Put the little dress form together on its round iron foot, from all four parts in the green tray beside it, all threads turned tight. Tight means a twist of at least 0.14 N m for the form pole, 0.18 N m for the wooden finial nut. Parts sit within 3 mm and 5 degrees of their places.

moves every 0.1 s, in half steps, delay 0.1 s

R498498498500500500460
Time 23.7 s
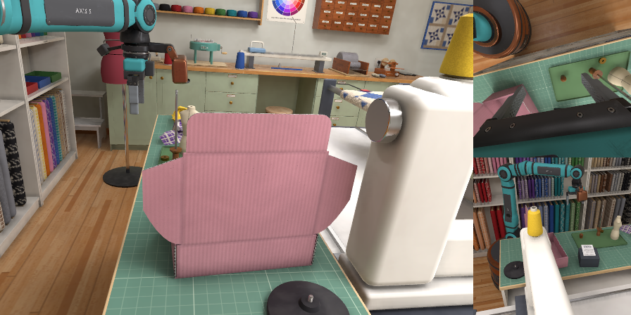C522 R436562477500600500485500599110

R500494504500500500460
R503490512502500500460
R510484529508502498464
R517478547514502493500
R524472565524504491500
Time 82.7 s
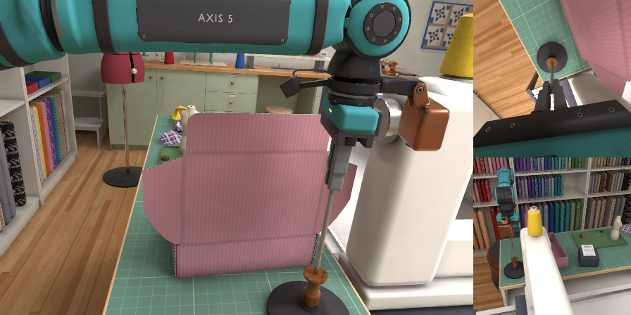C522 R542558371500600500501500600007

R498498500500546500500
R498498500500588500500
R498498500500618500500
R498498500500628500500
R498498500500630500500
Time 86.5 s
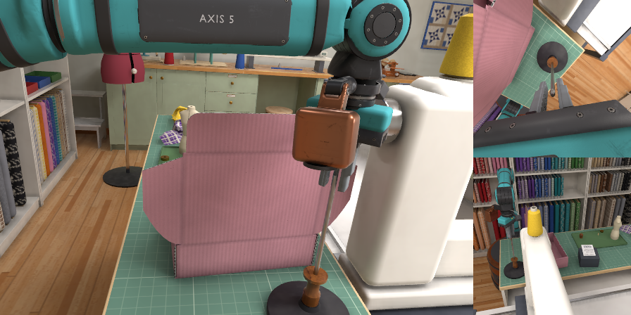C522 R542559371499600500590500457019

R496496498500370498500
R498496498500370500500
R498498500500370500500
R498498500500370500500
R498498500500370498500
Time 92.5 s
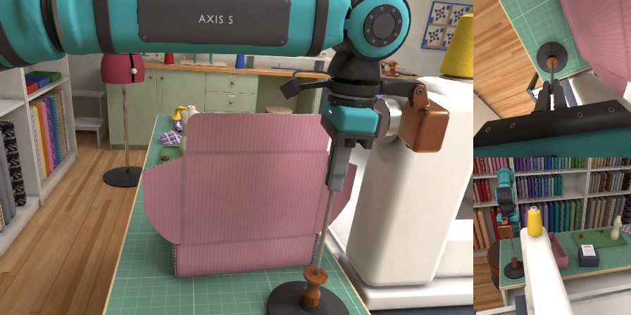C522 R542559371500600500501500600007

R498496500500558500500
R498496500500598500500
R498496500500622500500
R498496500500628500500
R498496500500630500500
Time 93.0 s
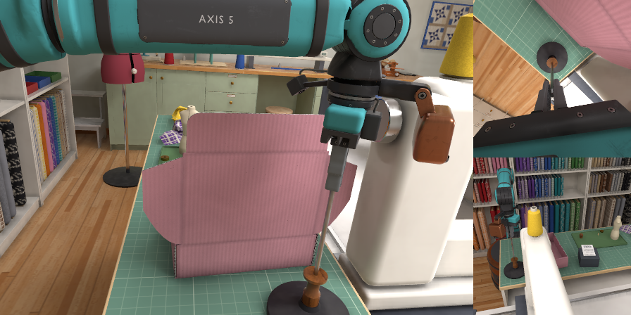C522 R542559371500600500548500588007

R496496500500630500500
R496496500500630500500
R498498500500630500500
R498498500500630500500
R498498498500626500500
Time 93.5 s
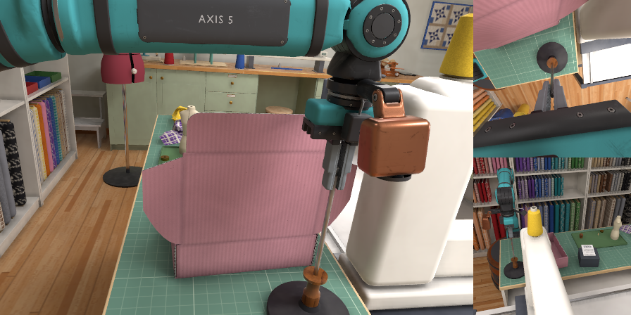C522 R542559371500600500600500507008

R496498498500594500500
R496498498500550500500
hold
R496498500500504500500
hold
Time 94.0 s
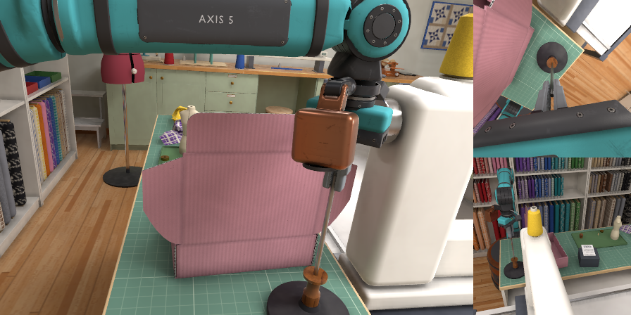C522 R542559371500600500585500448007

hold
R498498500
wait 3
R498498500500500500523
hold
hold
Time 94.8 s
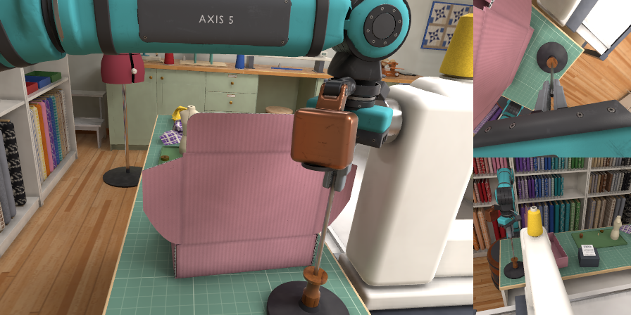C522 R542559371500600500585500447016

hold
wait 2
R496486500
R496472500500498500500
R496444500500496498500
R496422504502492496500
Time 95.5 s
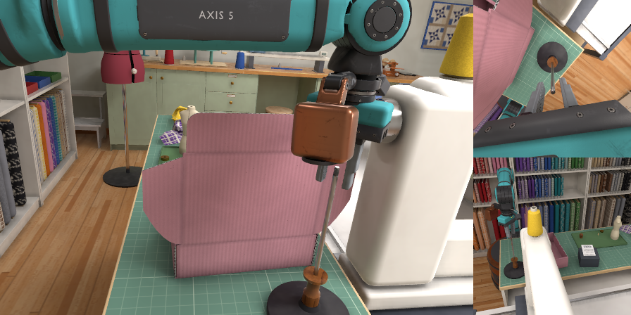C522 R542556371500600500585500448030

R491406519503484490500
R486406535505474482520
R479418551504470472500
R475436560504468468500
R472452568504470466500
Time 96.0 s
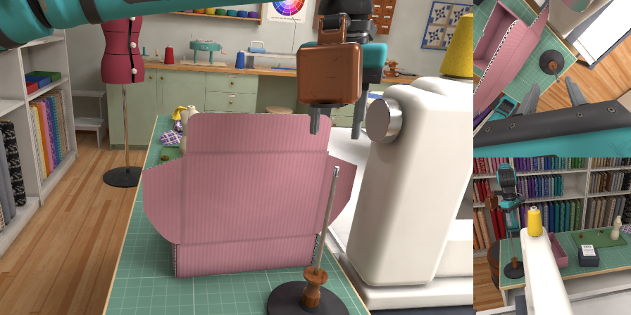C522 R540538378512599503592490462050

R472462572504468468500
R468470578502466470500
R463476582501464474500
R459482586497462480500
R455486591495460488500
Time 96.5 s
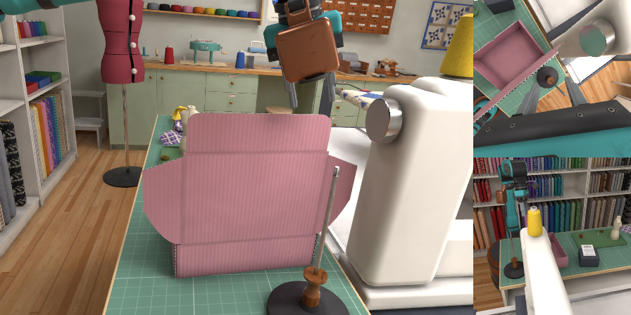C522 R533531395532594510594469486050

R455490591494458492500
R455494589492458496500
R455496585492456496500
R455500583492456496500
R457502581494456496500
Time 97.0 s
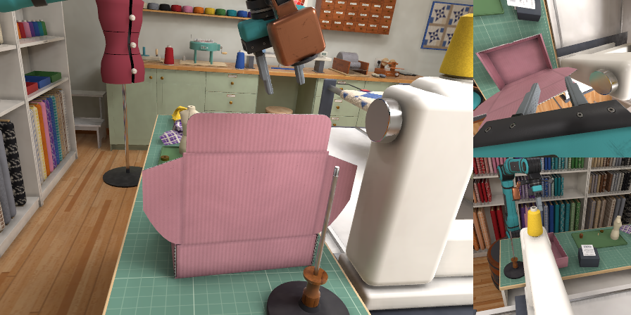C522 R524529415533593515592465518050

R457502581494458494500
R458504579494458494500
R458504579492458494500
R460506576492456494500
R460506576492456494500
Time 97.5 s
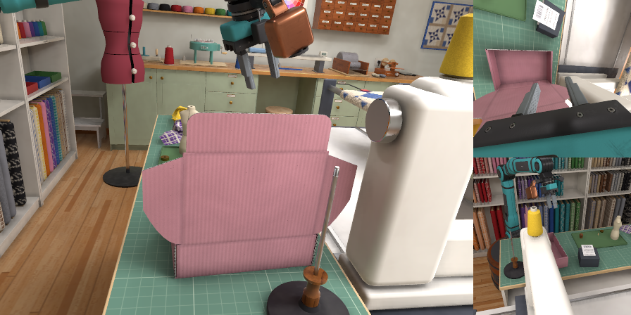C522 R515531433531593519579464549050

R460508574494458494500
R460508574494458494500
R462508572494458492500
R462508572494458492500
R462510572494458492500
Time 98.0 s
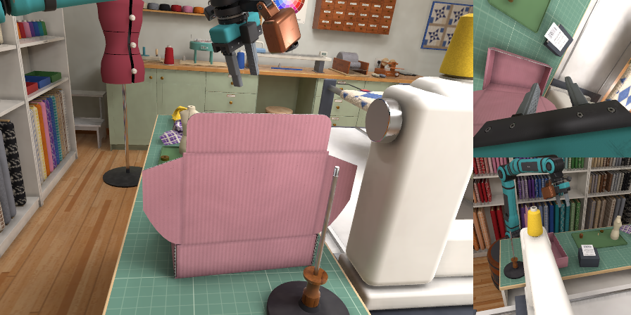C522 R506533450528593523556464574050

R462512572494456492500
R462512572494456492500
R460510572493458490500
R460512572493458490500
R462514572493458490500
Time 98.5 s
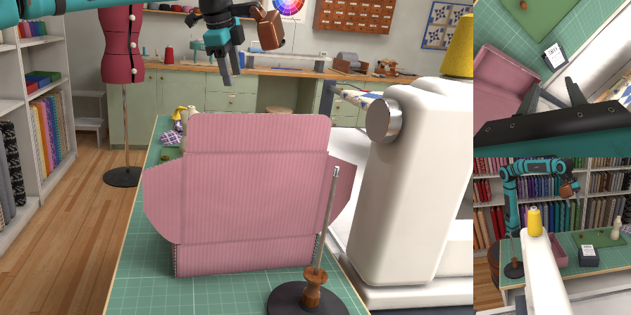C522 R498536466526593526527467590050

R462514572494458492500
R462514572495458490500
R462514570495458490500
R462516572495458490500
R462516574495458490500
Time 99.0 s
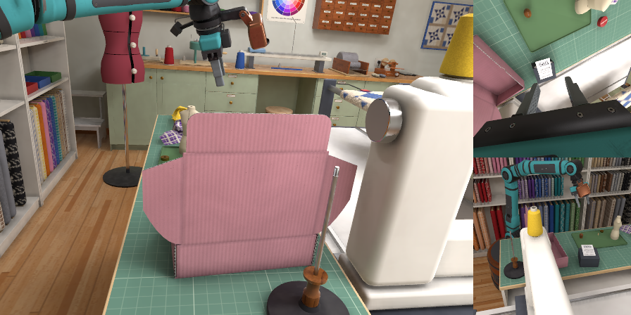C522 R490540483524592530494471595050

R462516574495458490500
R460516574495458488500
R460520576495458488500
R458522579495458488500
R458522579495458488500
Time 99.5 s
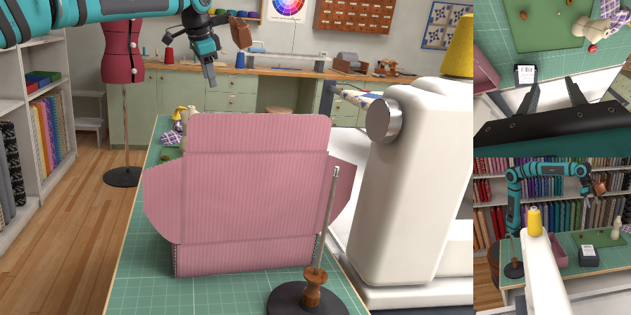C522 R482545500522592533461478589050

R459522581497458488500
R459522582497458488500
R459526584495458490500
R457530589495458490500
R455532591493458490500
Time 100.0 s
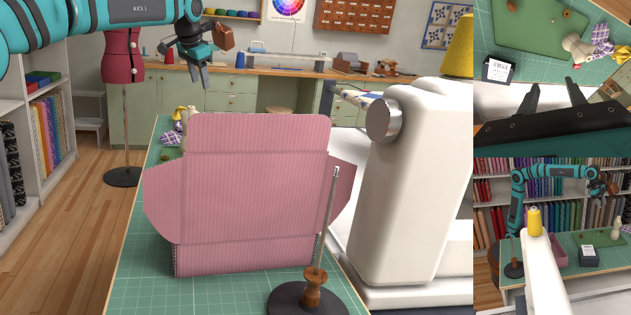C522 R473551519519592536433486572050

R453534593495458490500
R453540597495458490500
R456544599495458490500
R459548594497464488500
R467546582499470490500
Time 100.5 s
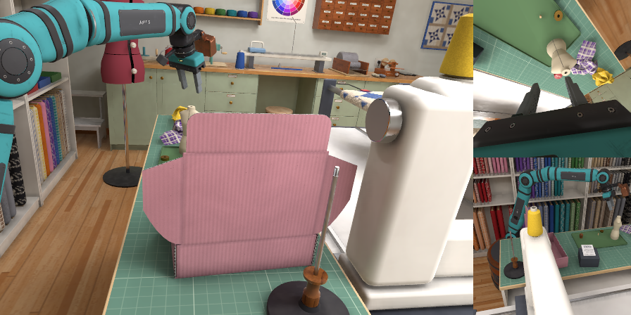C522 R463560541514592536412495547050

R477538557500478492500
R490526533500486494500
R497514514
hold
hold
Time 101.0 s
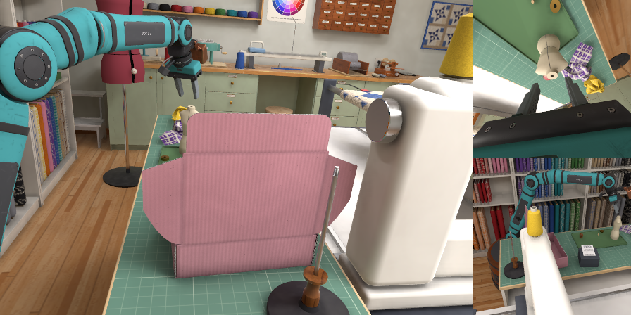C522 R460567551514592538406500535050

hold
hold
hold
R498496496
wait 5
R500502500
R500510504
R503524510
R505536514
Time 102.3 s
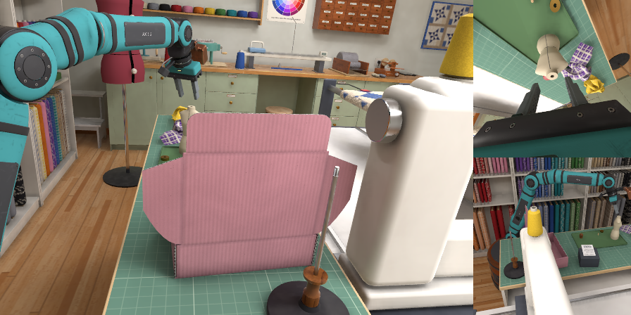C522 R460568551514591538406500535050

R505542516
R505542516
R505534514
R503524510
hold
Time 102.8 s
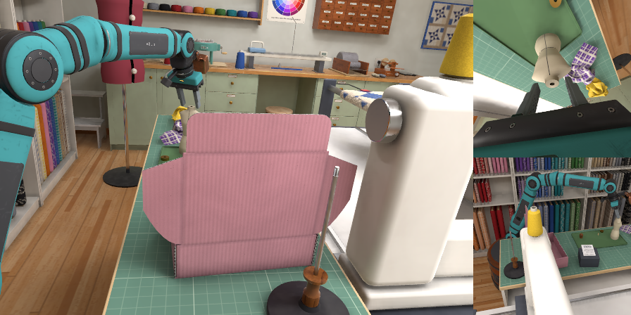C522 R462577555514592538406500535050

hold
hold
R498496498500498500460
R498498498500498500460
R500498498500500500465
